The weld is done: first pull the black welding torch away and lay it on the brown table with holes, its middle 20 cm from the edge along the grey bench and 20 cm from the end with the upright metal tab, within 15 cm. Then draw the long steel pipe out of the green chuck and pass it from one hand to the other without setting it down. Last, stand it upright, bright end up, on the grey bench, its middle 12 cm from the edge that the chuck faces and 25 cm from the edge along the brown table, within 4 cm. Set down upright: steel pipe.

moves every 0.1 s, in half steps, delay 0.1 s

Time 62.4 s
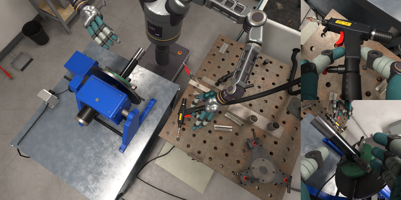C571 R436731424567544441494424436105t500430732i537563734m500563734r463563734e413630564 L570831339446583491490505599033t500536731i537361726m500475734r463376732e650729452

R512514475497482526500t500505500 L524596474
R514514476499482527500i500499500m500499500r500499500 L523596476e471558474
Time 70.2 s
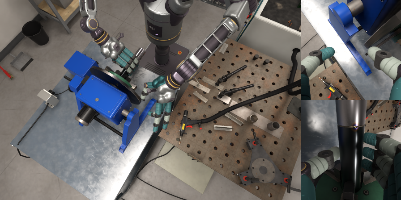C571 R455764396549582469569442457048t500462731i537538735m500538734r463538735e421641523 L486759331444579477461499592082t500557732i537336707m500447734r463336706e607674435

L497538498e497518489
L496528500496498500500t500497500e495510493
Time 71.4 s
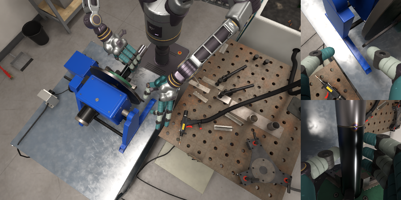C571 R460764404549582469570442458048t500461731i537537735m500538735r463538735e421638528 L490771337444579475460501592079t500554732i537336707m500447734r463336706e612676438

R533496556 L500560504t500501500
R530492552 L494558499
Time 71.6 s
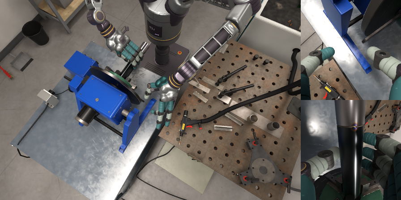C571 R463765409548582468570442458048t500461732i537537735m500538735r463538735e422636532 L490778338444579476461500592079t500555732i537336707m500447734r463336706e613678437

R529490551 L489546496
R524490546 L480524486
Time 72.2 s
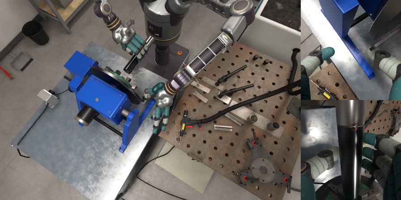C571 R470765421548582468569442457048t500461732i537537735m500537735r463537735e424630541 L485787333444579477461500592080t500555732i537336707m500447734r463336706e610688430

L497494501
hold
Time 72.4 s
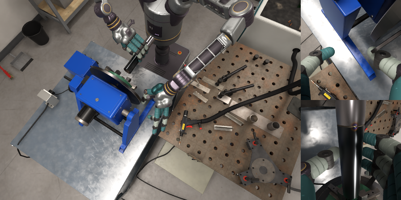C571 R471765421549582469569442457048t500461732i537537735m500537735r463537735e424630542 L484787332444579477461500592080t500555732i537336707m500447734r463336706e610689429

L500494504
hold
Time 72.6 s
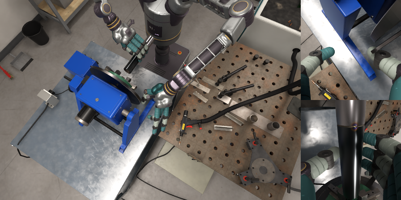C571 R471765421549582469570442457048t500461732i537537735m500537735r463537735e424630541 L484787332444579476461500592080t500555732i537336707m500447734r463336706e610689429

hold
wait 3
R498496503502502497500 L501488503
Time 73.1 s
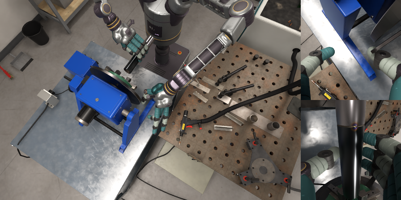C571 R471765421549582469570442457048t500461732i537537735m500537735r463537735e424630541 L484787332444579476461500592080t500555732i537336707m500447734r463336706e610688429

R498500503504504493500 L501480503
R499506502506508485500 L501470503
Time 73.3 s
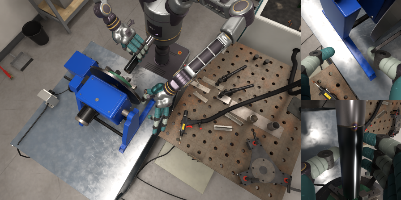C571 R471765421550581470568442456048t500461732i537537735m500537735r463537735e424631541 L485786332444579476461500592080t500555732i537336707m500447734r463336706e610688429

R500512500510512478500 L498464503
R498516499511516472500 L496460502
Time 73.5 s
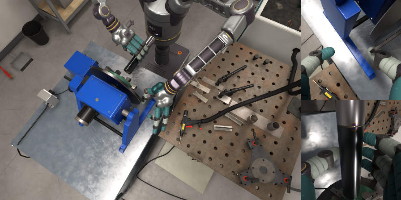C571 R471767421553579470563439452048t500461732i537537735m500537735r463537735e422632539 L485783332444579476461500592080t500556732i537336707m500447734r463336706e610687430

R499518497512518470500 L496458500
R499520497513520468500 L497460501
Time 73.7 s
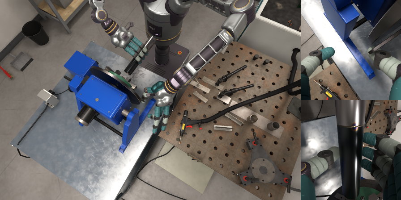C571 R471769420559575471554436445048t500461732i537537735m500537735r463537735e418635537 L485779332444579476461501592080t500556732i537336707m500447734r463336706e610685431

R501520498513520468500e459544467 L497464501
R500522500513518468500e458546469 L498474503
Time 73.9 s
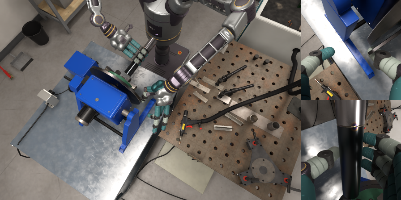C571 R472772419565570470542434438048t500461732i537537735m500537735r463537735e414639534 L485776332444579476461501592080t500556732i537336707m500447734r463336706e610684431

R500522500513518468500e455550470 L502484508
R500522500514518467500e453554473 L511488518
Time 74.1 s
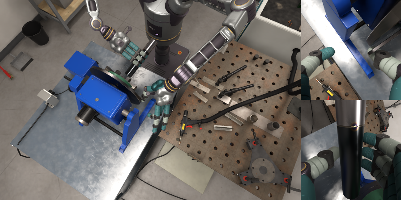C571 R472774419571564470530434432048t500461732i537537735m500537735r463537735e410643531 L485774332444579476461501592080t500556732i537336707m500447734r463336706e610683432

R501522498513520468500 L522484531t500499499
R502522501513520468500 L536476546
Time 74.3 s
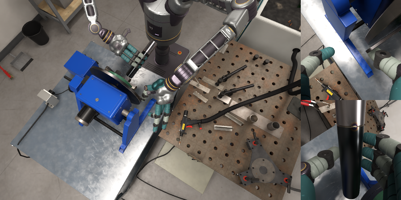C571 R472777418576557468517435426048t500461732i537537735m500537735r463537735e405649528 L486773334444579476461501592080t500556732i537336707m500447734r463336706e611682433

R503520502512520467500 L542466559
R503520502513520468500 L550456570t500501500
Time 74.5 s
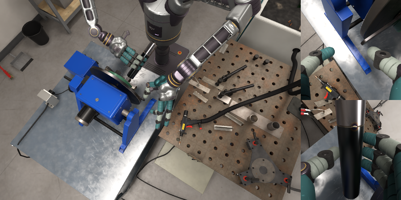C571 R473780417580550465505438422048t500461732i537537735m500537735r463537735e401654526 L490771339444579475460501592079t500555731i537336707m500447734r463336706e614679437

R502522501513520468500 L550448577
R503522499513518468500 L551440580
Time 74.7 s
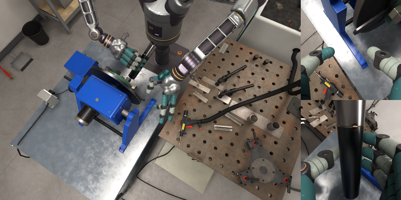C571 R473782417582542462492442419048t500461732i537537735m500537735r463537735e396660525 L496766346444579474460502591080t500555731i537336707m500447734r463336706e619673445

R502524501513518468500 L550436582
R504522500513520468500 L547434582
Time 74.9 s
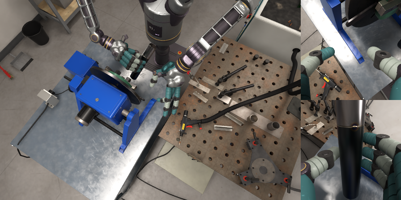C571 R474785416584534459480448417048t500461732i537537735m500537735r463537735e391667523 L501760355444579473459502591080t500555731i537336707m500447734r463336706e624666454

R506522501513520468500 L544436585504506500500e526460575
R506522501513520468500 L533442588505508499500e512456571
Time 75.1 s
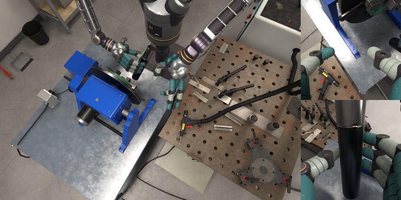C571 R474788415585527454469456416048t500461732i537537735m500537735r463537735e386674522 L506754363444579473459502591080t500555731i537336707m500447734r463336706e628660464

R505524503513520468500 L518452589505508499500
R503522502515520469500 L499464594506510497500
